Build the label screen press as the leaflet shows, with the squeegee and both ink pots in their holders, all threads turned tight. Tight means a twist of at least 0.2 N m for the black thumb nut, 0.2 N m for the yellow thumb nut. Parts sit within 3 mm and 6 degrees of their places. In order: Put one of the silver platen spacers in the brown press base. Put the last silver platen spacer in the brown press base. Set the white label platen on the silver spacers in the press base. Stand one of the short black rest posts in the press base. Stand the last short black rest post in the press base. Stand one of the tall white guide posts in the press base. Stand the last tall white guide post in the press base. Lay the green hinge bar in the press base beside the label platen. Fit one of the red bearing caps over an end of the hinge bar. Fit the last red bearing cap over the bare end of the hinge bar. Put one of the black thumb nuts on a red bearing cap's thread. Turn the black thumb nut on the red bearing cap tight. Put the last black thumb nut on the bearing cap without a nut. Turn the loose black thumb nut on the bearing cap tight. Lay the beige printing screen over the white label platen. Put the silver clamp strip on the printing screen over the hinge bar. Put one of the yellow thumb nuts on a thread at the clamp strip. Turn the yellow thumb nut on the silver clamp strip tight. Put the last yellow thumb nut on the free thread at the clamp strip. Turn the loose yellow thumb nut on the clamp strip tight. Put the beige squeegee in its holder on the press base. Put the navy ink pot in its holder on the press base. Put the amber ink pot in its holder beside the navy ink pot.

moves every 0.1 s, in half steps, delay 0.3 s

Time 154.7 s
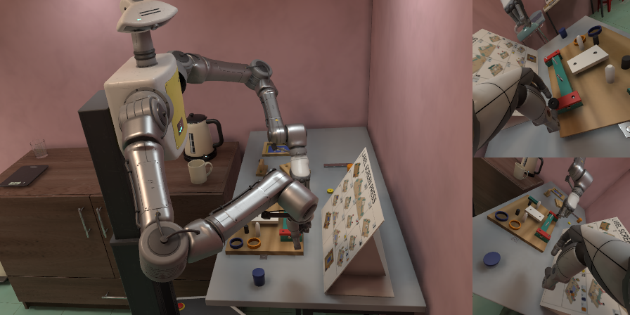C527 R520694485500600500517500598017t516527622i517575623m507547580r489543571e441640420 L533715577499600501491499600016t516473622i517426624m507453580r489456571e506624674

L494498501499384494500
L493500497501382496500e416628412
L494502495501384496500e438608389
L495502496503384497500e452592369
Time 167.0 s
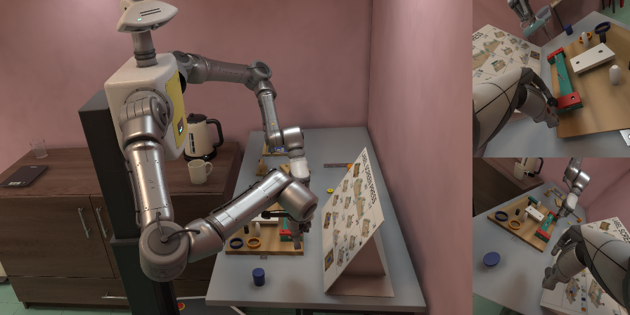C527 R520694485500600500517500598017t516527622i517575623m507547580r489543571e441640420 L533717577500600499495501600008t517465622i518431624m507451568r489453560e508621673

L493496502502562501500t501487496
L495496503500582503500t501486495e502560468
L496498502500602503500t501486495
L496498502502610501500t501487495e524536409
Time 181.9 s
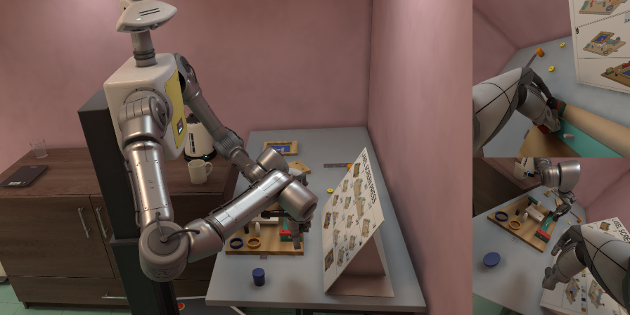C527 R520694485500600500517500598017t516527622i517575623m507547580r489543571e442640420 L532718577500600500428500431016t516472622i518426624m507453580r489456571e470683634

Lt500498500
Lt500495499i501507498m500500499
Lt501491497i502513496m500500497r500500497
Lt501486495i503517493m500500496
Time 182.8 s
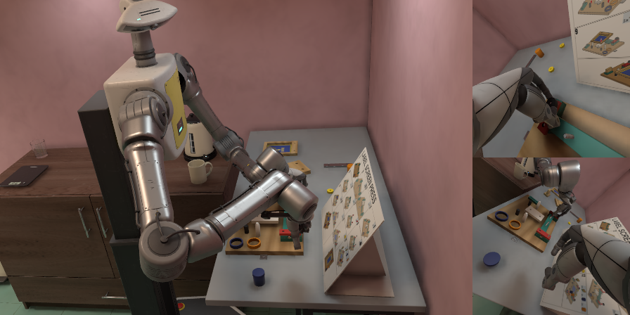C527 R520694485500600500517500598017t516527622i517575623m507547580r489543571e442640420 L532718577500600501425500433007t517466622i518431623m507453576r489456568e470683635

L499496502500598500500t501486495m500500497r500499497
L500496503497598500500t501486495m500500497r500499497e536422606
L500496503497598500500t501486495m500500497r500499498
L500496503499596502500t501486495m500499498r500499498
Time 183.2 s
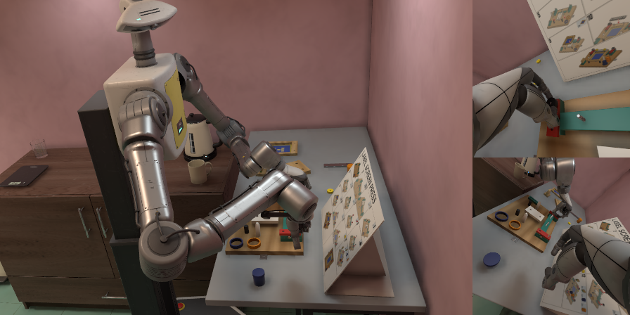C527 R520694485500600500517500598017t516527622i517575623m507547580r489543571e442640420 L532718577500600501401500483007t517466622i519431624m507453573r489456564e474676654

L502496504499596502500t501486495m500499498r500499499e565390560
L502496501497598503500t501486495m500498499
L497498497497598503500t501486495i503517492m500499499
L493498497497574503500t501487495
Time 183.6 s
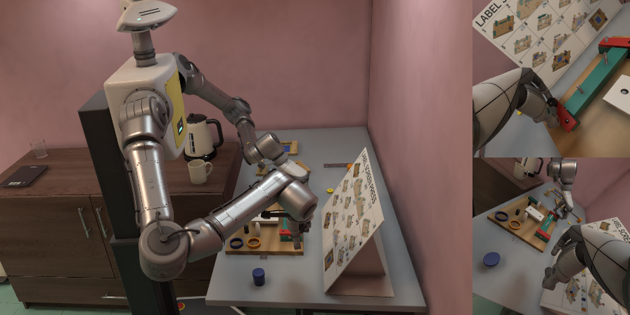C527 R520694485500600500517500598017t516527622i517575623m507547580r489543571e441640420 L532718577501600502416500554008t517466622i518431624m507453569r489454561e483658674

L487498494497536503500t500488496
Lt501487496i504518492
Lt501487496
Lt501487495
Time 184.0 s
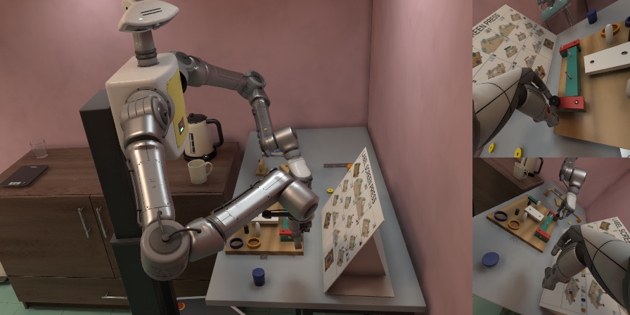C527 R521694485499600500517500598017t516527622i517575623m507547580r489543571e441640420 L535718578501600500468500595006t517464622i518430625m507451568r489454560e500633678

L482496493502498501500t501489496i503517492m500500501r500500501
L484494495502494501500t500498498i502509495m500501505r500502505
L484492495500470503500t498507500i500499498m500499508r500500507
L483488496500432503500t499510500i500496498m500501510r500502509
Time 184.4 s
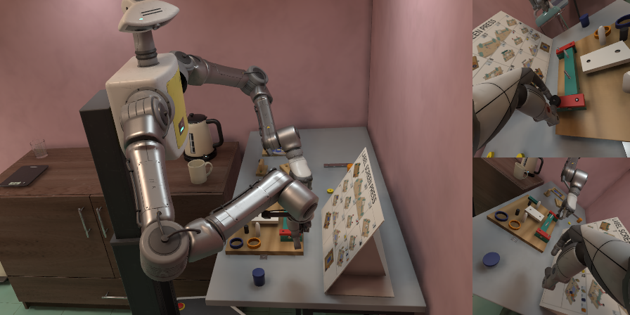C527 R520694485500600500517500598017t516527622i517575623m507547580r489543571e441640420 L535718578501600499471501596005t518462622i518430625m507451568r489454560e501631678

L487488500500404500500t499508500m500501508r500501506e418620488
L496496502501392498500r500502504e426622458
L500502500501390498500t500501500
L501504498501390498500e449608410
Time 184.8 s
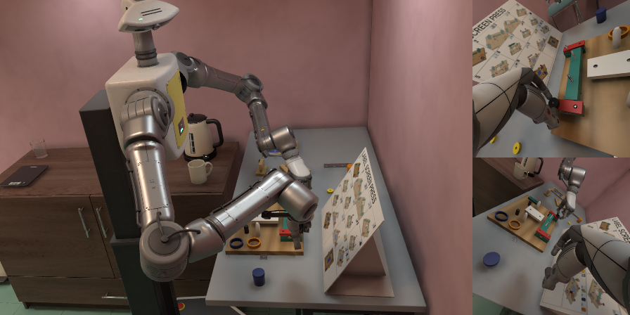C527 R520694485500600500517500598017t516527622i517575623m507547580r489543571e441640420 L533716577499600500448499585013t516469622i518429624m507452576r489455568e493642679

L498502499501390498500
L494502498503390497500e465584377
L494504501503392497500
L500506500504390498500e476554360
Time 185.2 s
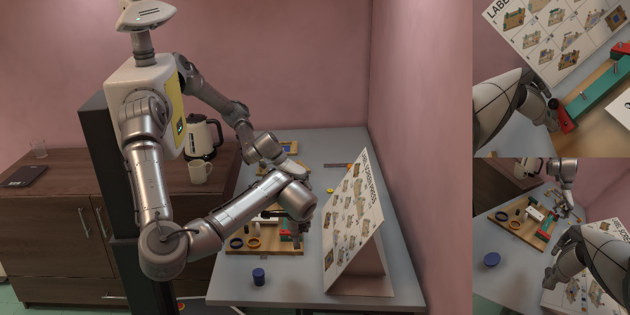C527 R520694485500600500517500598017t516527622i517575623m507547580r489543571e441640420 L532716577499600499403499523017t516473622i518426624m507453580r489457572e479666667

L500506500503414500500
L497502500503456500500
hold
hold
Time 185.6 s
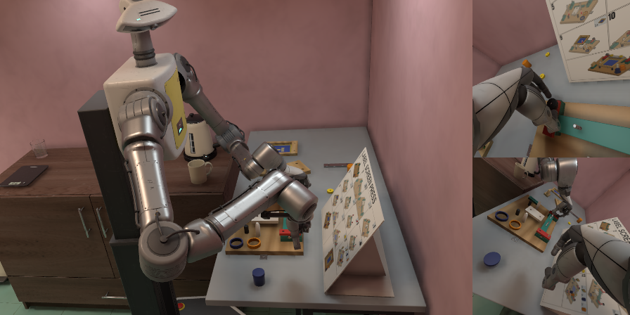C527 R520694485500600500517500598017t516527622i517575623m507547580r489543571e441640420 L532717576500600499416499446017t516473622i518426624m507453580r489457572e471681641

hold
hold
L496498502
hold
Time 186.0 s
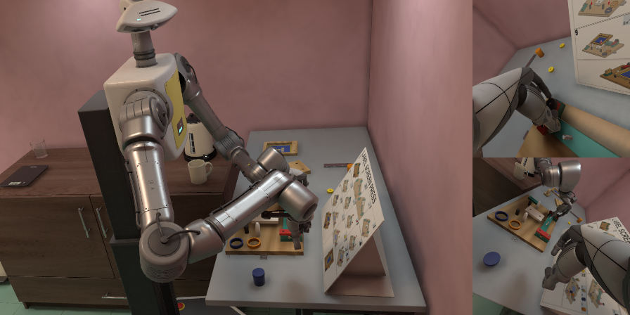C527 R520694485500600500517500598017t516527622i517575623m507547580r489543571e442640420 L532717576500600500428500431017t516473622i518426624m507453580r489457572e470683634

hold
hold
hold
hold
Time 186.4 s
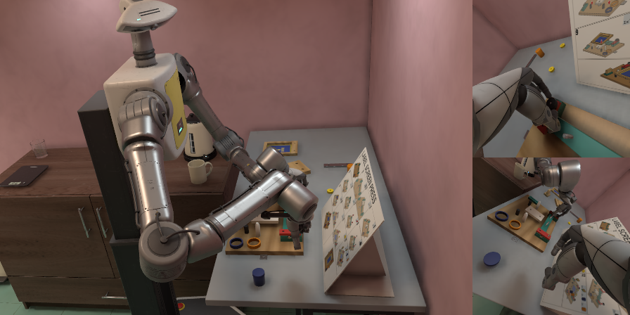C527 R520694485500600500517500598017t516527622i517575623m507547580r489543571e442640420 L532717576500600500428500431017t516473622i518426624m507453580r489457572e470683634

L497498503
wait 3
Lt500497500i500503500
Lt501495500i501505500
hold
Lt501495500i501505500
Lt501496500i499500500
Lt500499500i500501499
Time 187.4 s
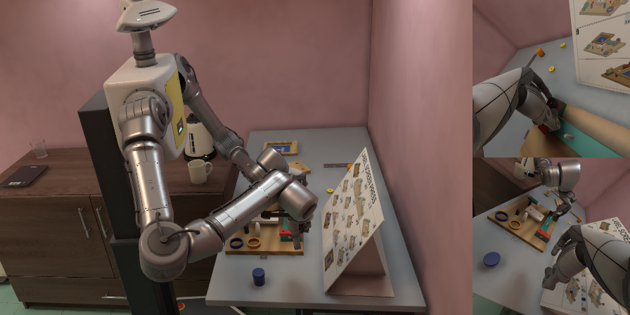C527 R520694485500600500517500598017t516527622i517575623m507547580r489543571e442640420 L532717577500600500428500431012t516469622i518429624m507453580r489457572e470683634

Lt501491497i502511495m500500498r500499498
Lt502481493i504521490m500500496r500500497
Lt502474488i505527485r500500497
Lt503475489i505525486m500500497r500500497
L497498500500512500500t503474489i505526486m500500497r500500497
L497498500500534500500t502474489m500500497r500500497
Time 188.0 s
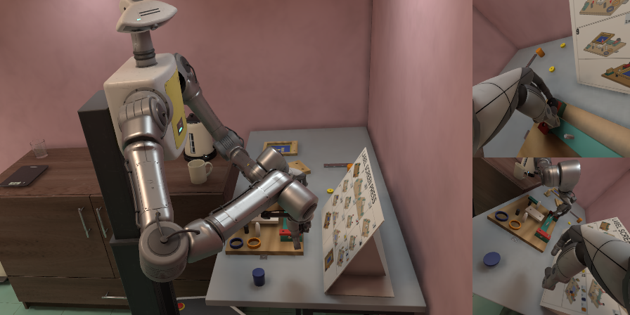C527 R520694485500600500517500598017t516527622i517575623m507547580r489543571e442640420 L532717577500600500428500431007t517466622i519432623m507453577r489457569e470683634

L497498503500548500500t502474490m500500497r500500497e515480561
L497498503500552500500t502474489m500500497r500499497
L497498503500554500500t502475489m500500497r500499497
L497498503500554500500t502474489m500500497r500499497e516470567
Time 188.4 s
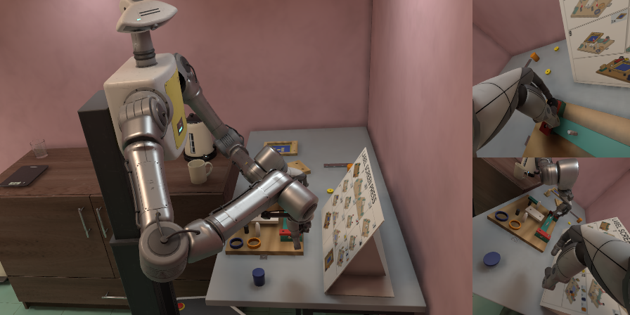C527 R520694485500600500517500598017t516527622i517575623m507547580r489543571e442640420 L532717577500600500417500444007t517465622i518431623m507453574r489457565e470682638

L497498503498552499500t502475489m500500497r500499498
L497498503497552500500t502475489m500499498
L497498503499554502500t502475489r500498499e521458560
L497498503500554500500t502475489m500499499
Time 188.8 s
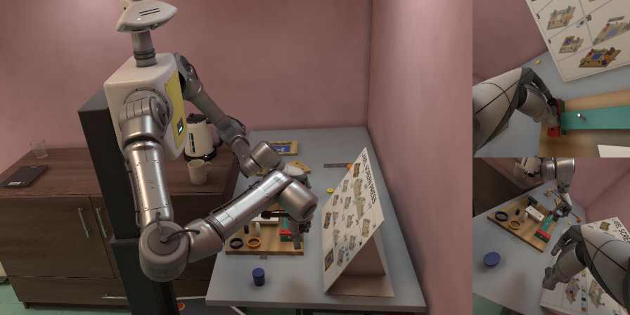C527 R520694485500600500517500598017t516527622i517575623m507547580r489543571e441640420 L532717577500600501402501481007t517465622i518431623m507453570r489455562e474677652

L497498503500554500500t502475489i506527485
L497498503500554500500t502475489e527450550
L497498503500554500500t502475489
L497500503500554500500t502475489
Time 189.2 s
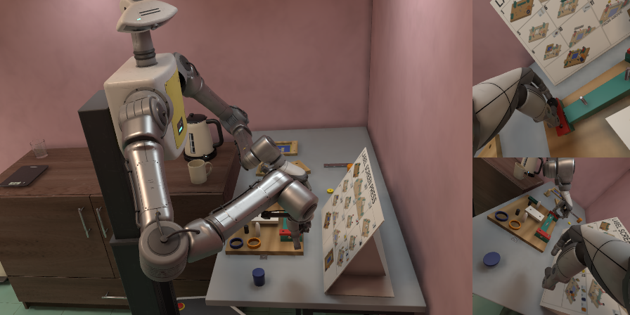C527 R520694485500600500517500598017t516527622i517575623m507547580r489543571e441640420 L532717577500600501402500520007t517465622i518431624m507452568r489453560e477668665

L497500503497542500500t502475489
L497498503497520500500t502475489
L497498503500506500500t502475489
Lt502475489
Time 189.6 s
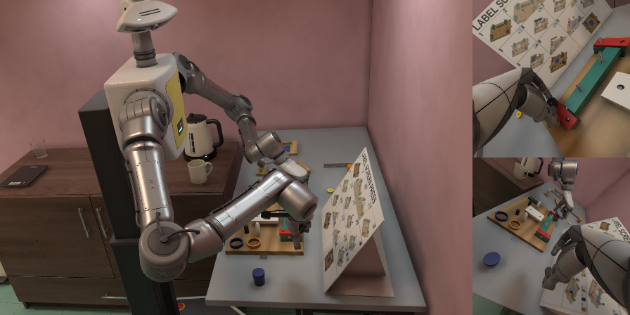C527 R520694485500600500517500598017t516527622i517575623m507547580r489543571e441640420 L532717577500600501417500556007t517465622i518431624m507451568r489453560e483658674

Lt502475489
L497500503500512500500t502475489
L500500503500530500500t502475489
L500500503500544500500t502475489e536446516
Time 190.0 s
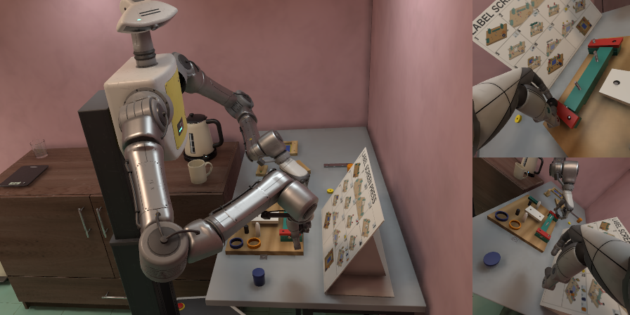C527 R520694485500600500517500598017t516527622i517575623m507547580r489543571e441640420 L532717577500600500420500559007t517465622i518431624m507451568r489453560e484655676

L499500504500548500500t502475489
L499500504498536499500t502475489
L499500504498518499500t502475489
Lt502475489
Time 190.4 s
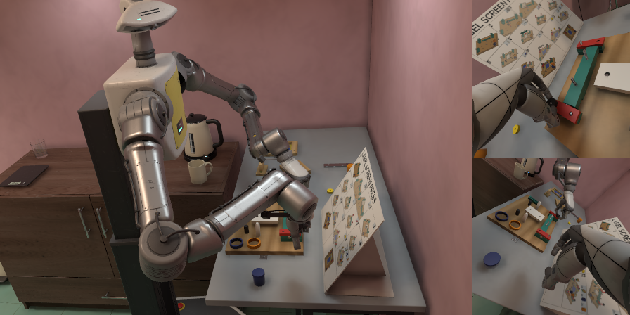C527 R520694485500600500517500598017t516527622i517575623m507547580r489543571e441640420 L532717577500600500435500576008t517465622i518431624m507451568r489453560e488649678

Lt501475489
Lt501475489
R498498493500506500500 L500498503t500487496i503515494
R497498475500516500500 Lt500499500i500501500
R495498445498532499500 Lt500501500i500499500
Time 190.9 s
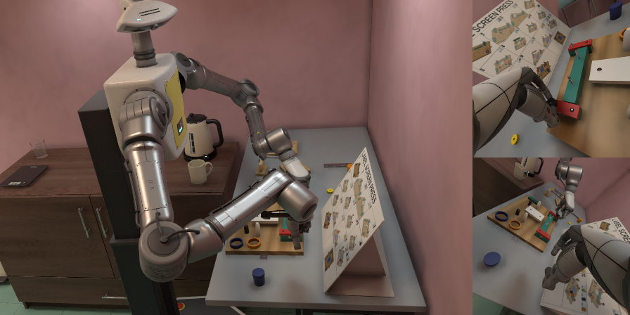C527 R520694485500600500517500598017t516527622i517575623m507547580r489543571e441640420 L532717577500600500444500583008t517465622i518431624m507451568r489453560e491644679

R493498410498552499500 L497496503501502498500
R492498388501562498500 Lt500501500
R493498381501566498500e416476486 L497496500t500501500i500500499
R493498400498558499500e437488495 L499492502t499505500i499497499m500500501
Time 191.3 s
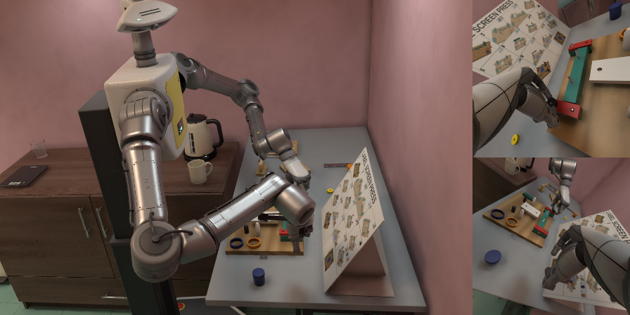C527 R520694478500600500530500595017t516527622i517575623m507547580r489543571e436638418 L532717577500600500444500583009t517466622i518429624m507451568r489453560e492643679

R495498429497540500500 L499486502t498509500i499493499m500501506r500502505
R497498462497524500500 L500472503m500502508r500503507
L500450503t499505500i500497500m500502508r500503507
L493438518500496500500m500500506r500501506e508458522
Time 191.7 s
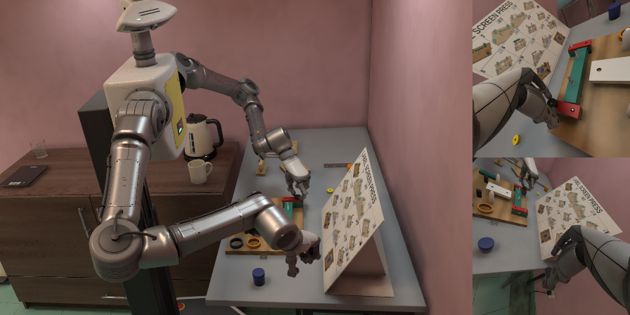C527 R518694454500600501570499572017t516527622i517575623m507547580r489543571e418632414 L532716577500600500445500583012t517468622i517427624m507451568r489453560e492643679

R499498502 L484442546500488500500i500501500e485458544
L473462576499478502500m500499503e454472560
L468490600499472502500r500500501
L467508612500468500500
